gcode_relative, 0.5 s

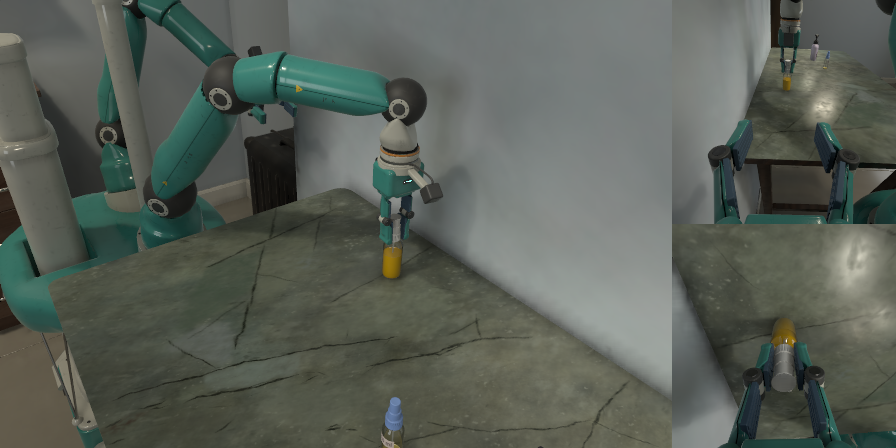R 315 -621 95, 0 0 -100, -100 9 0, 21. L 328 -194 180, 0 -98 -21, -100 0 1, 67. Camera -212 -1211 595, 48 70 -52, 82 -57 0

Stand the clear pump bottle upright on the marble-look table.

T1 G91 G1 X0.1 Y-0.1 Z-2.0 A0.0 B0.0 C0.0 S12.6
